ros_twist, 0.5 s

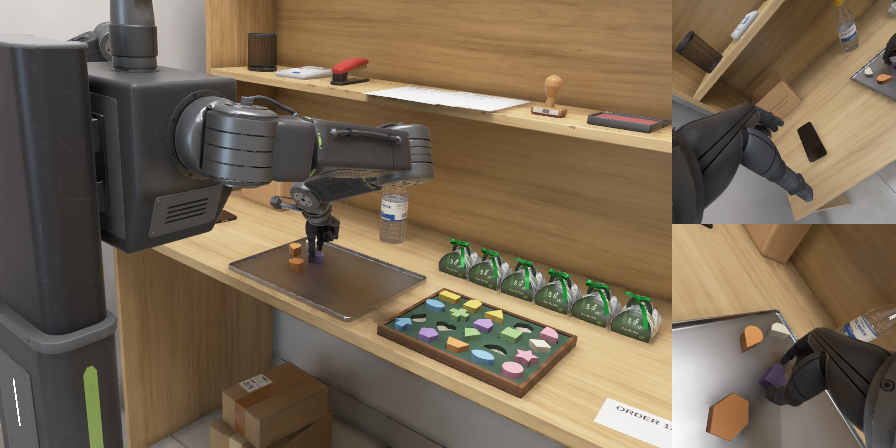R 518 57 29, 0 0 -100, 91 42 0, 23, tips 13 14 104, 13 64 105, 5 37 62, -8 34 55, -18 32 50. L 361 414 281, 0 0 -100, -100 0 0, 81, tips 13 10 103, 18 -89 104, 3 -90 105, -11 -90 102, -24 -88 86. Base. Camera -454 -818 552, 72 61 -33, 66 -75 5

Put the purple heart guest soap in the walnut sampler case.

right_twist: {linear: {x: 0.000, y: 0.000, z: -0.002}, angular: {x: 0.00, y: 0.00, z: 0.00}}
right_gripper: {position: 0.003}
right_thumb: {thumb_x: -0.001, thumb_y: 0.014, thumb_z: -0.002}
right_index: {index_x: 0.001, index_y: -0.016, index_z: -0.002}
right_middle: {middle_x: 0.000, middle_y: 0.000, middle_z: -0.003}
right_ring: {ring_x: 0.000, ring_y: 0.000, ring_z: 0.000}
right_little: {little_x: 0.000, little_y: 0.000, little_z: 0.000}
left_twist: {linear: {x: 0.000, y: 0.000, z: 0.000}, angular: {x: 0.00, y: 0.00, z: 0.00}}
left_gripper: {position: 0.081}
left_thumb: {thumb_x: 0.000, thumb_y: 0.000, thumb_z: 0.000}
left_index: {index_x: 0.000, index_y: 0.000, index_z: 0.000}
left_middle: {middle_x: 0.000, middle_y: 0.000, middle_z: 0.000}
left_ring: {ring_x: 0.000, ring_y: 0.000, ring_z: 0.000}
left_little: {little_x: 0.000, little_y: 0.000, little_z: 0.000}
cmd_vel: {linear: {x: 0.000, y: 0.000}, angular: {z: 0.000}}
